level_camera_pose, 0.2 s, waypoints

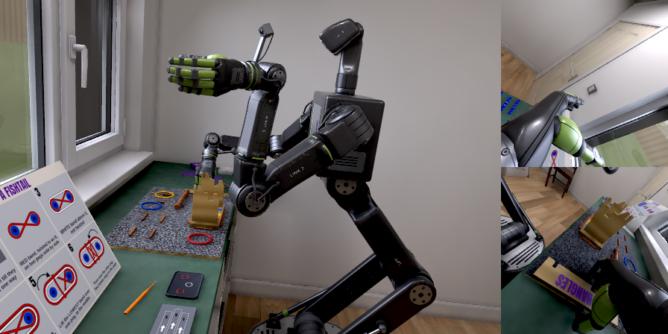R -121 503 1512, 1 100 -1, -4 -1 -100, 35, tips 15 12 111, 15 81 112, 6 44 74, -10 40 66, -22 39 59. L -146 -3 824, -100 -6 -3, -2 -13 99, 96, tips 15 12 123, 21 -106 124, 4 -106 125, -13 -107 122, -28 -104 102. Base. Camera 515, 2 24 97, 99 -10 0
R470626628501600499496499400035t500500500i500500500m500500500r500500500l500500500 L463499456400494497498487599096t500500500i500500500m500500500r500500500l500500500 B500500500

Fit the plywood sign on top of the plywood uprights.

R470627628500600499496499400035r500500499 L464499456
